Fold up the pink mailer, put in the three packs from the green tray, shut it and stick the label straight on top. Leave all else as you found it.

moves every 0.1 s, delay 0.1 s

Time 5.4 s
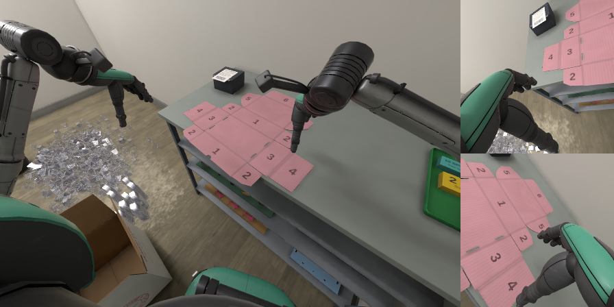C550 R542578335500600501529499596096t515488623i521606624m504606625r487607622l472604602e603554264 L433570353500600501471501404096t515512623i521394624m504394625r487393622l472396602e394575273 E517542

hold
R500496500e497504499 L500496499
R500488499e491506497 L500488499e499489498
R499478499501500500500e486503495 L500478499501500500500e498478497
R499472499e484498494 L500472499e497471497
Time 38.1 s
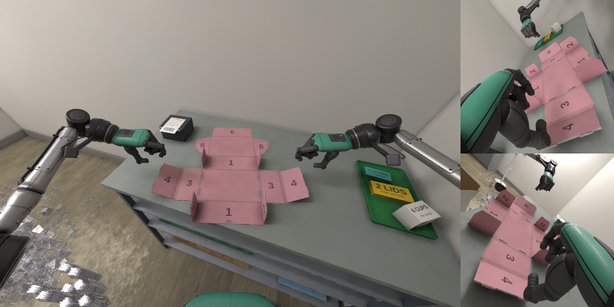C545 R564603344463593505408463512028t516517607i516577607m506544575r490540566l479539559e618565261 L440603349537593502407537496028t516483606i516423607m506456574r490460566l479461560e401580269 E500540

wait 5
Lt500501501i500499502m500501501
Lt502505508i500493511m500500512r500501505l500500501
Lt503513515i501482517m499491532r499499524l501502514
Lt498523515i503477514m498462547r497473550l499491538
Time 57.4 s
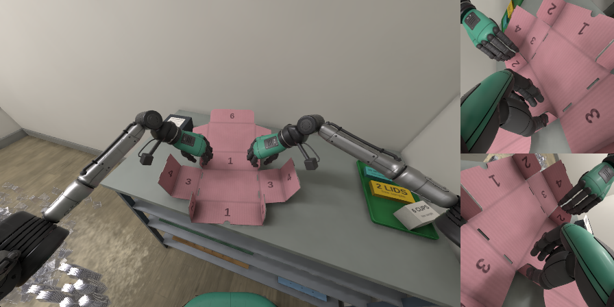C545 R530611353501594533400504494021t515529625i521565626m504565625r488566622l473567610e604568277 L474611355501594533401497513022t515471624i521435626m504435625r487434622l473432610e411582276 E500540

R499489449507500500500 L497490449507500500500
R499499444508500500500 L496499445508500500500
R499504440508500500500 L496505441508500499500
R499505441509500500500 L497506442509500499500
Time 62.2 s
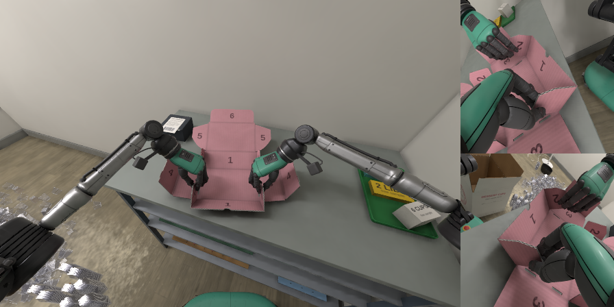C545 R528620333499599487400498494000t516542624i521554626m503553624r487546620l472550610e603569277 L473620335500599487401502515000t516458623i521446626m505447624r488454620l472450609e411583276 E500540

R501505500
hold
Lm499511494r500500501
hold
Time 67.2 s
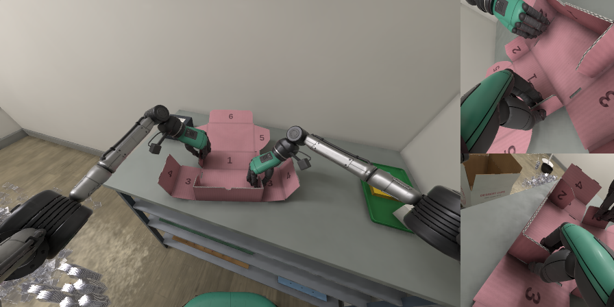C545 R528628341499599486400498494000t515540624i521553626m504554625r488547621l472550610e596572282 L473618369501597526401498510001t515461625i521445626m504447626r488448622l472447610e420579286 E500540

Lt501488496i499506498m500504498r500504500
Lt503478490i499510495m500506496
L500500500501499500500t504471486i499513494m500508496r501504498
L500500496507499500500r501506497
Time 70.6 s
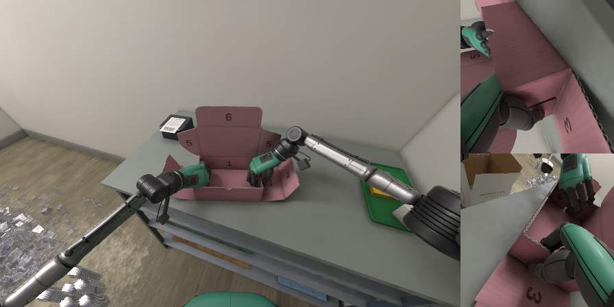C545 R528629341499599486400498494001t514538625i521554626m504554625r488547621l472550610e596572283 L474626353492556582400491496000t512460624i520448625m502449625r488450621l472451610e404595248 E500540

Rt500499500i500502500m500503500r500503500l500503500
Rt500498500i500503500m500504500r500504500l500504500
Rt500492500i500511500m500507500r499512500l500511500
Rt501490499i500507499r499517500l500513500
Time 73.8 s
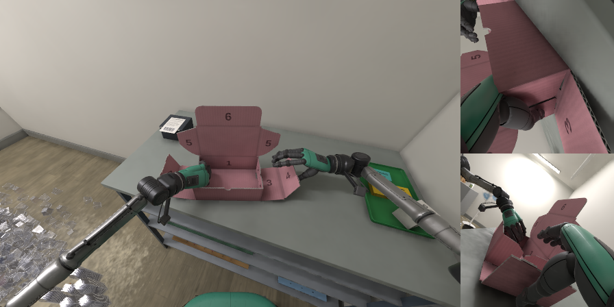C545 R547617344426566509434425509096t515488623i521605624m504606625r487607622l472601604e605583262 L474626353491554584401491495000t513460624i520448625m501449625r488449621l472451609e405595246 E500540

R496506501500500499500
hold
R500500502
hold
hold
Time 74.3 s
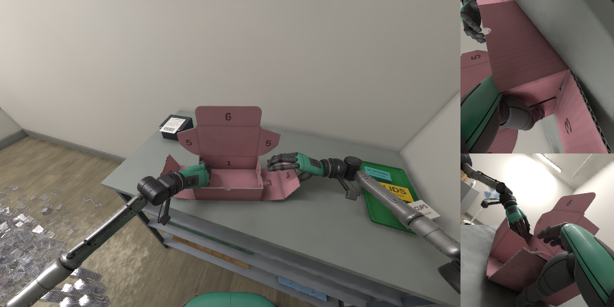C545 R546618344426567510434426508096t515488623i521605624m504606625r487607622l472601604e604583262 L474626353491554584401491495000t513460624i520448625m501449625r488449621l472451609e405595247 E500540

hold
hold
L497509505504500501500
L497508505506500501500
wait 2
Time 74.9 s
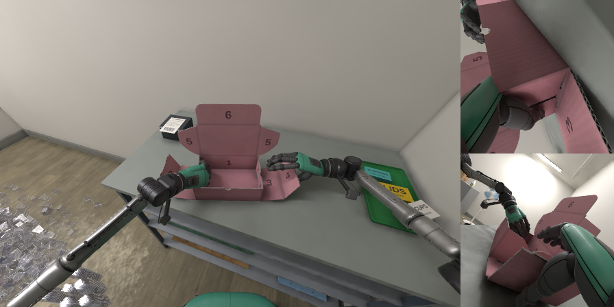C545 R546618344426567510434426508096t515488623i521605624m504606625r487607622l472601604e604583262 L474625354491551585401491495000t513460624i521448625m501449625r488449621l473452609e405596246 E500540

L497509504503500500500
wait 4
R492503504500500501500
R485504506500499502500
R485496505500499504500
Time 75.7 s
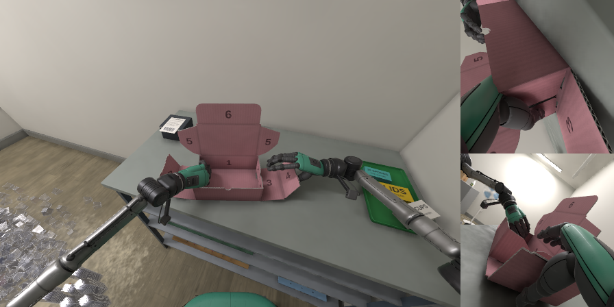C545 R546619344426566510434425508096t515488623i521605624m504606625r487607622l472601604e604584262 L474625354491551586401491495000t513460624i521448625m501449625r488449621l473452609e405596246 E500540

R491485503500500505500
R493478501501500507500
R491478501501500509500t500502501
R488480501501500511500
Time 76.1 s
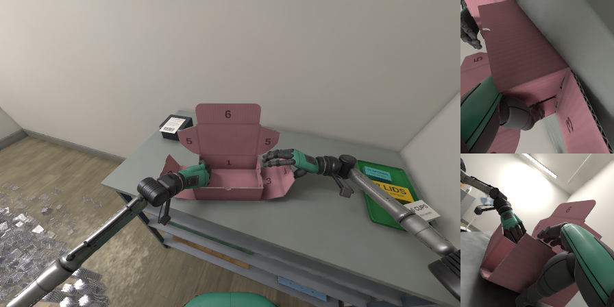C545 R541613345421560510440420507096t515486622i521605624m504606625r487607622l472601604e602585263 L473625354491551586401491495000t513460624i521448625m501449625r488449621l473452609e405596246 E500540

R485482501501500511500e487513496
R482484501501500509500t501504502e484516496
R478487501500500506500
R476492502t501504502
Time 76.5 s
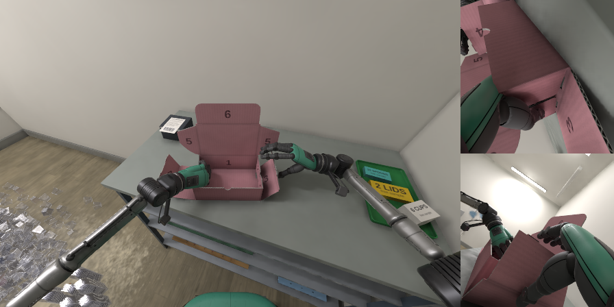C545 R536606345414550511450413506096t515486622i521605624m504606625r487607622l472601604e598589262 L473625354491551586401491495000t513460624i521448625m501449625r488449621l473452609e405596246 E500540

R476496502500500500500
R483499502
Rt501503501
hold
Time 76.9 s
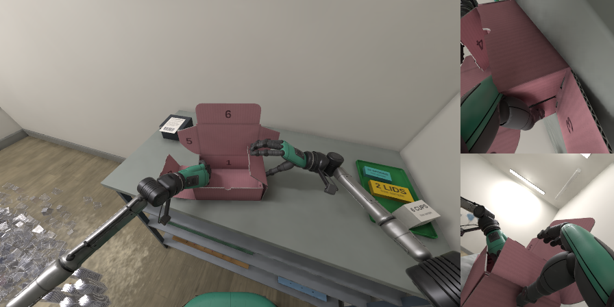C545 R527603345413549511452413506096t515489623i521605624m504606625r487607622l472601604e595591262 L474625354491551586401491495000t513460624i521448625m501449625r488449621l473452609e405596246 E500540

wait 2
Rt501501500
R499501502
R498501503
Rt501500500
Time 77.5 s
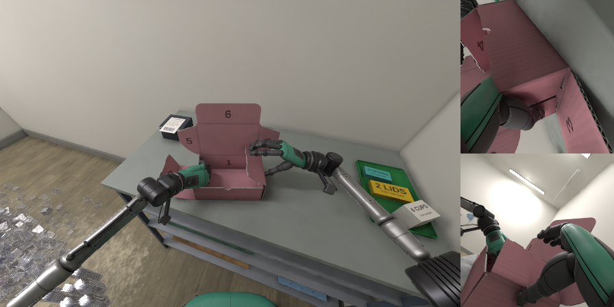C545 R527603345413549511452413506096t515489623i521605624m504606625r487607622l472601604e595591262 L474625354491551586401491495000t513460624i521448625m501449625r488449621l473452609e405596246 E500540

hold
Rt500501500
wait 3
Rt499501500
Rt499502500
hold
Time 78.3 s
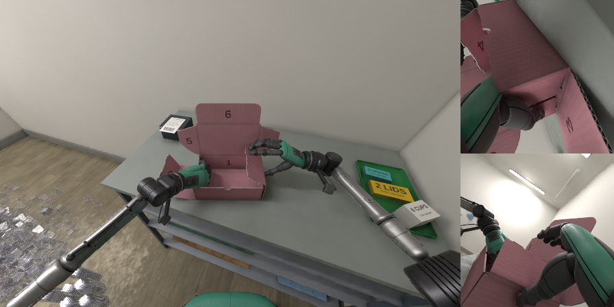C545 R527603346413549511452413506096t516488623i521605624m504606625r487607622l472602604e595591262 L473625354491551586401491495000t513460624i521448625m501449625r488449621l473452609e405596246 E500540

Rt500504501
R500502502t500506501i500498501m500497500r500497500l500501500
R500503502
R500504502500499500500t499507502i500495501m500495500r500495500l500499501
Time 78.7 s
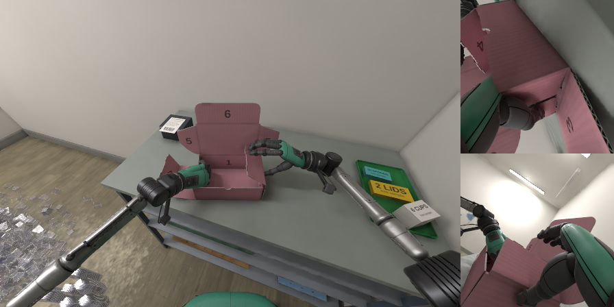C545 R527604346413549511452413506096t516491623i521605625m504605625r487605622l472602603e595591262 L473625354491551586401491495000t513460624i521448625m501449625r488449621l473452609e405596246 E500540

R500504502t499505502
R500505502500499500500t499505502i500495500m500495500r500496500l500498501
R500505502500499500500t500507501i499500500m500500501r500495500l500496502
R500505502t500510501i499498501m500499500
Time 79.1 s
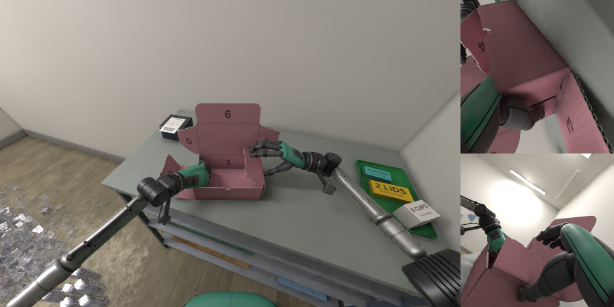C545 R528605346413549510452413505089t516495625i521599625m504600625r487601622l473600605e594591263 L473625354491551586401491495000t513460624i521448625m501449625r488449621l473452609e405596246 E500540

R500505502500499500500
R500505502499499500500t499507500m500499500
R499505502t499506500i500498500m500499500r500499500
R498505501500499498500t499507500i500497500m500498500r500498500l499500500
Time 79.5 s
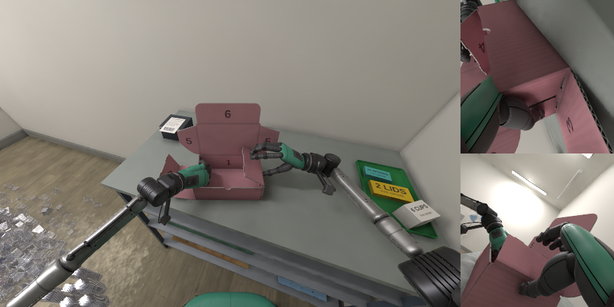C545 R528607346413549508451413505079t516504625i520598626m504600625r487597622l473596606e593591264 L473625354491551586401491495000t513460624i521448625m501449625r488449621l473452609e405596246 E500540

R497505502501499492500t500508500i500496500m500497500l500499500
R496505502501499488500t500509500i500496500m500496500r500497500
R495505502502500486500t500505500r500497500l500499500
R495506502501501486500t500502500r500496500l499500500
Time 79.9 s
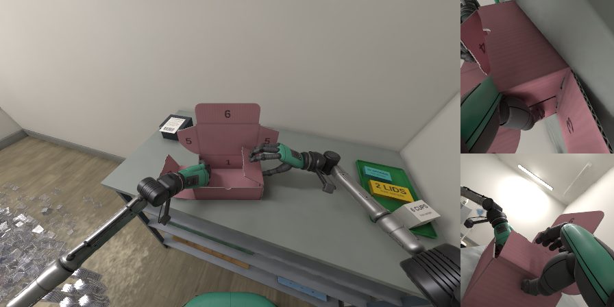C545 R528609346419558508442419503068t515511625i520593626m504596625r487594622l473592608e596589265 L473625354491551586401491495000t513460624i521447625m501449625r488450621l473452609e405596246 E500540

R495507502501501486500t500501499i500498499m500497500r500496500l499500500
R496508503500500486500t500501499r500496500l499500500e510489504
R497508503500500485500t500502500i500497500m500497500r500497500
R497507503500501484500t500504500i500496500m500496500r500496500l500498500
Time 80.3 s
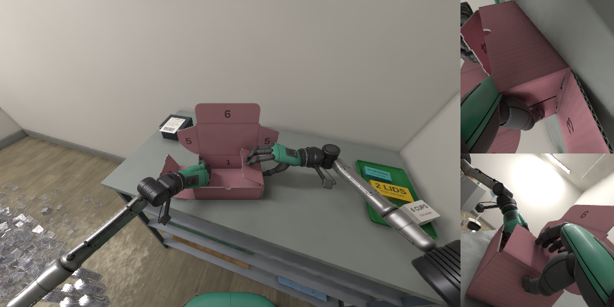C545 R527612346432573509427432503064t515512624i520591626m504593625r488590622l473589609e600585266 L473625354491551586401491494000t513460624i521447625m501449625r488450621l473452609e405596246 E500540

R496507502500501482500t500504500i500495500m500496500r500496500
R495507503501501481500
R495507503501501480500t500504500i500496500m500497500r500496500l499500499
R495508503501502480500t500504500i500496500m500497500l499500499
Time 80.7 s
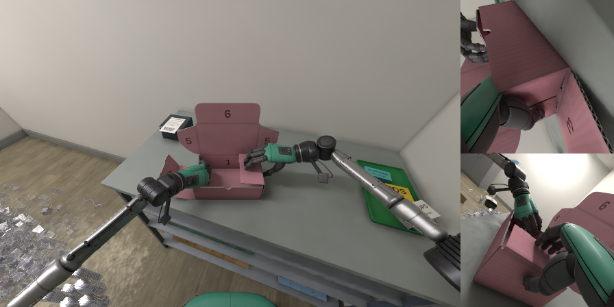C545 R526615347453588511412452504058t516515624i521587625m504589625r488586622l474584611e602580269 L473625354491551586401491494000t513460624i521447625m501449625r488450621l473452609e405596246 E500540

R497508503501502480500t500504500i500496500m500496500r500497500l499500499
R497509504501502480500t500504499i500496500m500496500r500497500l499500498
R497509504501502480500t500504499i500495500m500496500r500496500l499500498
R497510504501502482500t500504499i500495500m500497500r500496500l499499498e497488513
